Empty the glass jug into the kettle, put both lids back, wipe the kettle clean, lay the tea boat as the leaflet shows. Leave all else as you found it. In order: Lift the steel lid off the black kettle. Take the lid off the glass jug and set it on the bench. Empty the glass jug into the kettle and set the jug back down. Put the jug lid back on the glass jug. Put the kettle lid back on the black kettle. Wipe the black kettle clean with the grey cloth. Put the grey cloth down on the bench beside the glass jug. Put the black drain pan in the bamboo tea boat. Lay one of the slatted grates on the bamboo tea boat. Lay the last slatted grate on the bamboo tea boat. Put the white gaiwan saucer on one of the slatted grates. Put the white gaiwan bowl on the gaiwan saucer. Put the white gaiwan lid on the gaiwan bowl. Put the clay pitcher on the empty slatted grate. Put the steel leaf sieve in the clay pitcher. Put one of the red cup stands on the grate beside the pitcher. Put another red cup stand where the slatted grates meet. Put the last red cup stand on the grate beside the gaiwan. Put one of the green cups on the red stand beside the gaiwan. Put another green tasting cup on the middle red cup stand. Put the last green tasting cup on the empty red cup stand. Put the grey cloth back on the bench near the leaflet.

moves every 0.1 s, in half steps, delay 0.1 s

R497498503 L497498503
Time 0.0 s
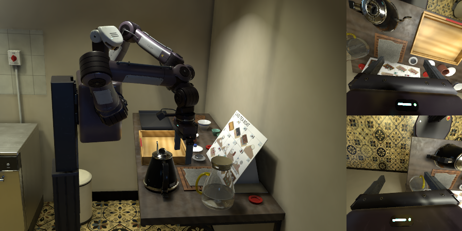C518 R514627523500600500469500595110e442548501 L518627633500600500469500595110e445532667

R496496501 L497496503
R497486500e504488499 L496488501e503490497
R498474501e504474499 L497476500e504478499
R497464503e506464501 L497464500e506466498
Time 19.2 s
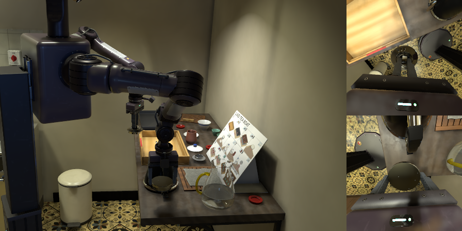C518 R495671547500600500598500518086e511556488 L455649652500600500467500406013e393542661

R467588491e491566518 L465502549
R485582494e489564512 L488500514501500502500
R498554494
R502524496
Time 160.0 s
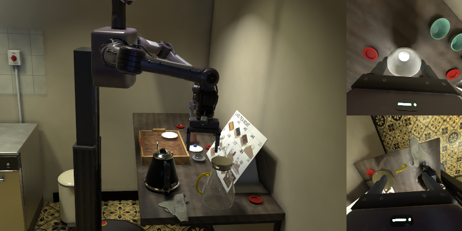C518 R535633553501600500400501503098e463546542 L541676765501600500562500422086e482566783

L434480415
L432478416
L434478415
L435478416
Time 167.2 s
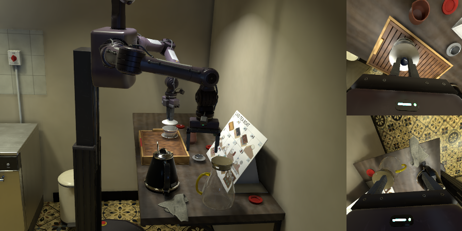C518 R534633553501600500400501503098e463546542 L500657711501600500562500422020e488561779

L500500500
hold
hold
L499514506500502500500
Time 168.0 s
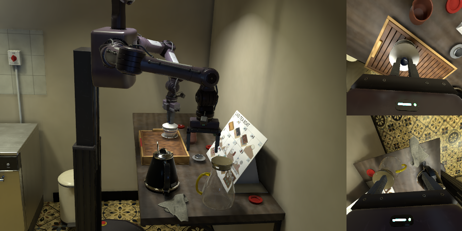C518 R535634553501600500400501503098e463546542 L501663712500600500561500421020e488564778

L498514501499500498516
hold
hold
L497500503
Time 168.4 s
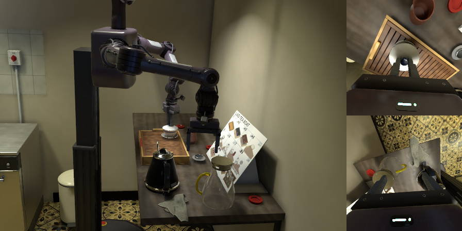C518 R535634553501600500400501503098e463546542 L501666712500600500561500421028e488565778

hold
hold
L498496501
L498482501
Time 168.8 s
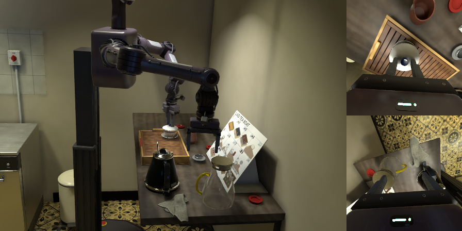C518 R535634553501600500400501503098e463546542 L501666712500600500561500421036e488566778

L504466505500496500540
L542460520500480500540
L582464535500462500540
L602488544500452500540e507482497
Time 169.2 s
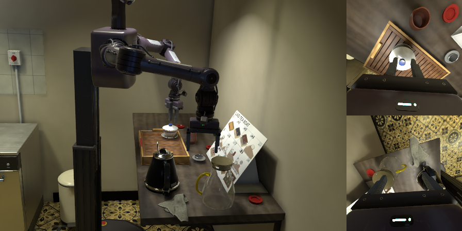C518 R534634553501600500400501503098e463546542 L508659714501600500569499428040e487563779

L603518545500452500539
L597546540500456500500
L582560535500462500500
L546540522500476500500
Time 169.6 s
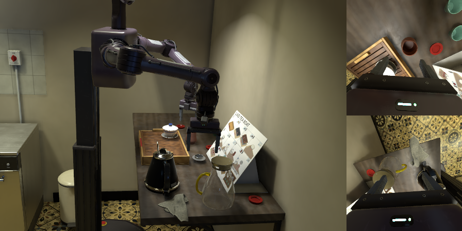C518 R535634553501600500400501503098e463546542 L530665723500600500590500456086e490562777

L512512508
hold
hold
hold
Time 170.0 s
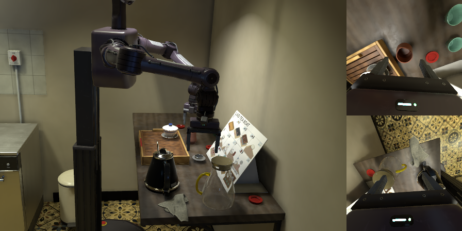C518 R535634553501600500400501503098e463546542 L534668725500600500593500463086e491565775

hold
L500534500
L499564498500500497500
L499568498
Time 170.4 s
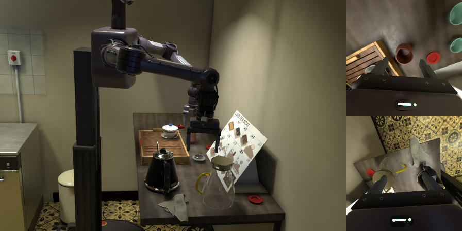C518 R535634553501600500400501503098e463546542 L534674725500600500593500463086e492566774

L498558501
L498546501
L497534503
L497518503
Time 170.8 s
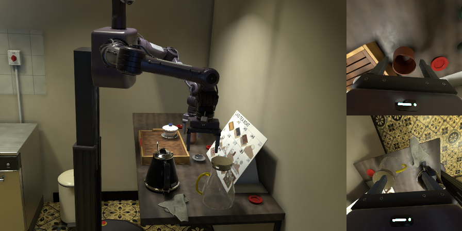C518 R535634553501600500400501503098e463546542 L535686724501600500593500463086e493573770

hold
L498498501
L498498501500500500471
hold
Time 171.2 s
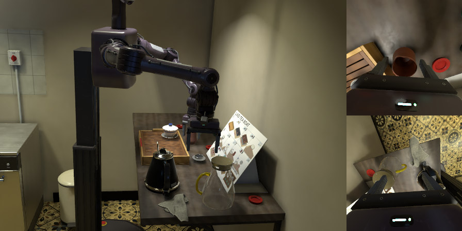C518 R535634553501600500400501503098e463546542 L534687724501600500593499463086e493574770

hold
hold
hold
hold
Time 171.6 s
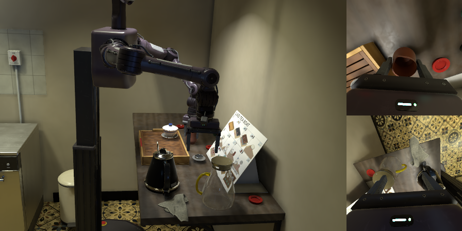C518 R535634553501600500400501503098e463546542 L535687724501600500593499463066e493574769

hold
L497494503
L496482498
L488454482e505478503
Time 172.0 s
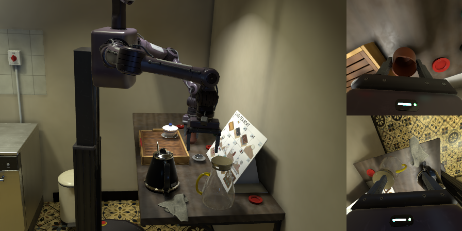C518 R535634553501600500400501503098e463546542 L534686724501600500593500463065e493574770

L478428463e508468504
L467422447
L461430436
L457440427
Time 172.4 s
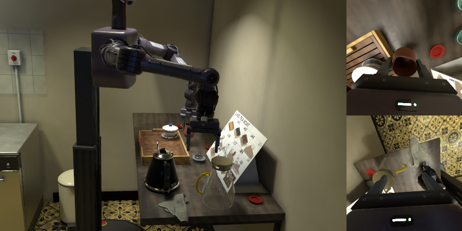C518 R535634553501600500400501503098e463546542 L529672715501600500593499463065e494568771

L455450421
L452464418
L451478414498500501500e539494443
L450498412e543492429
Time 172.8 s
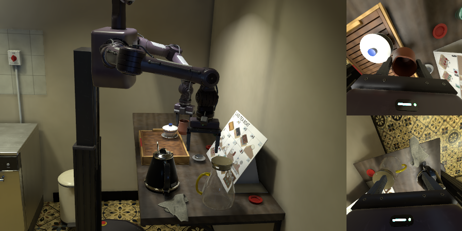C518 R535634553501600500400501503098e463546542 L519662697501600500593499463065e499567765

L450514415e537510422
L452532418
L456540425
L471528457
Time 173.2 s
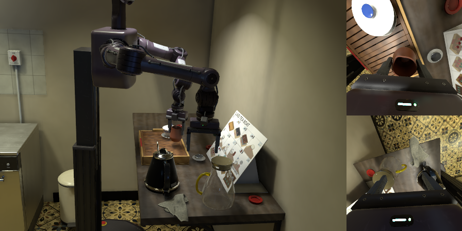C518 R535634552501600500400501503098e463546542 L509667678500600500593500463065e506570749

hold
L498498504
hold
hold
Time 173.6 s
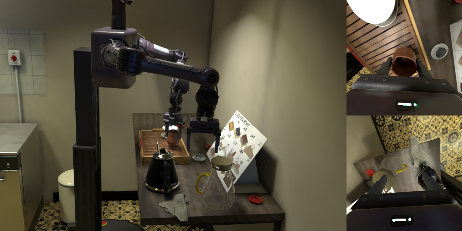C518 R535634553501600500400501503098e463546542 L507670675500600500593500463065e507573743

hold
L497514500
L497530500501500502500
L498526501
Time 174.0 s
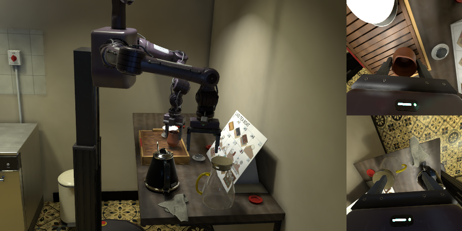C518 R535634553501600500400501503098e463546542 L507672674500600500593500463065e507574743

L500514503500500500513
L498506504
hold
hold
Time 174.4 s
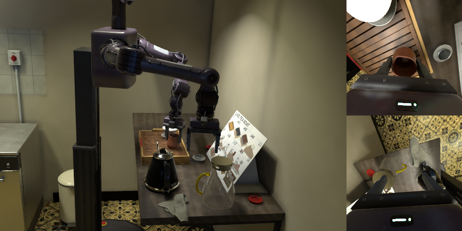C518 R535634553501600500400501503098e463546542 L507675674500600500593501463065e507576742

hold
hold
R498500510500502500490 L498496501
R501508553500512500500 L497478503
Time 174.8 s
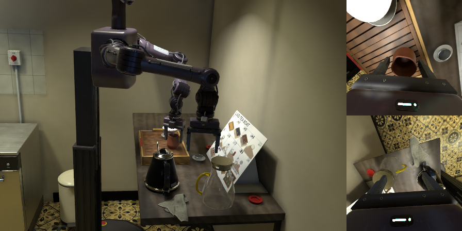C518 R535634553501600500400501504098e463546542 L507675674500600501593501463078e507576742

R505516599500522500500 L497458503
R505522621500526500500 L498450504e508470504
R505526621500526500500 L502450512e511456504
R505530619500526500500 L510456548e502444537
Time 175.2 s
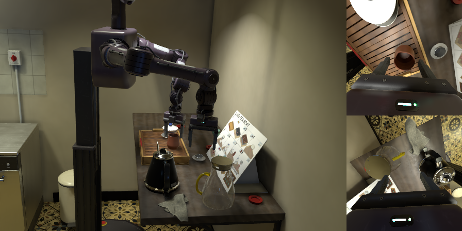C518 R536638573500600500402500520088e470547545 L507666675500600500593500463078e507572743

R505534614500526500500 L520464586
R504536617502526499500e564518551 L523466605
R504538617502526499500e565516555 L524466609
R505542614500526500500 L524466606
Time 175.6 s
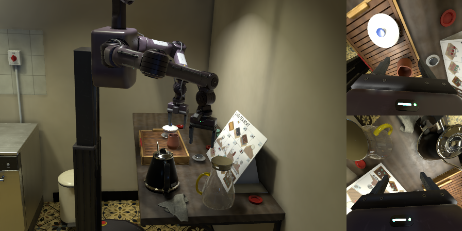C518 R538646599500600500408500539088e483550553 L512658693500600500593500463078e504562758

R504546610500526500500 L525466605
R504550607502524499500 L525466605500500500500
R505552606502524499500 L522468598
R504554607500524500500 L511480558
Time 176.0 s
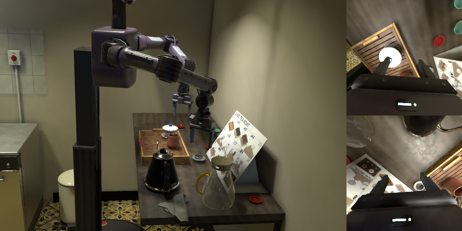C518 R540657623500600500417500556088e496557568 L518651716500600500593500463078e491555776

R504556604500524500500e538540592 L502492519
R503560600502524499500 Le506496495
R505560599502524499500
R505560599502522499500
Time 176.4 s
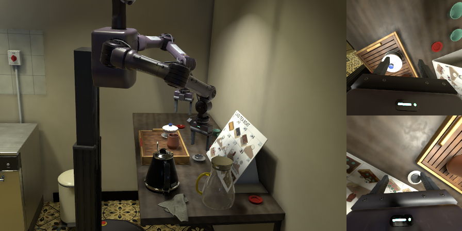C518 R541670647499600500429500571088e505567588 L519649722500600500593500463078e486553781

R503558593500520497500
R499536557500512497500
hold
R498498494500500500500
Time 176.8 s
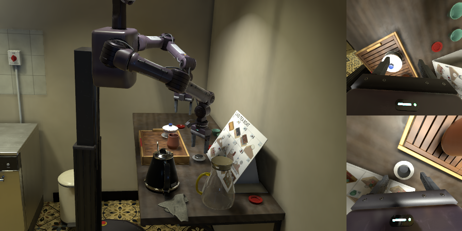C518 R542681663500600500438500579088e506577608 L519649722500600500593500463078e486553781

hold
hold
hold
hold
